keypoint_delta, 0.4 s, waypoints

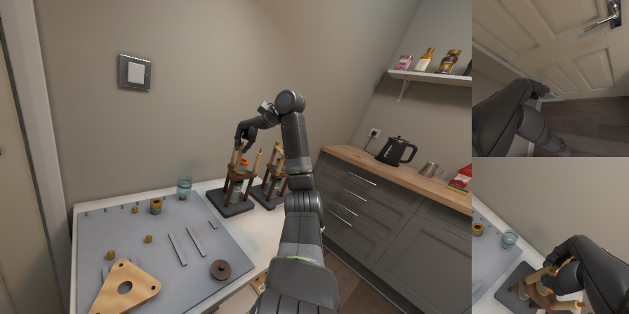R 72 209 610, -5 100 3, -73 -5 68, 10, tips 15 34 125, 22 60 127, 4 58 127, -10 40 66, -21 39 59. L -442 116 0, 0 100 0, 92 0 -38, 96, tips 15 12 123, 21 -106 124, 4 -106 125, -13 -107 122, -28 -104 102. Base. Head -68 17. Camera 498, 9 37 92, 97 -23 0

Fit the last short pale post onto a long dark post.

R502506501491500506505501493t500510497i499495499m500495498r500500500l500500500 L500500500 B500500500 E501500
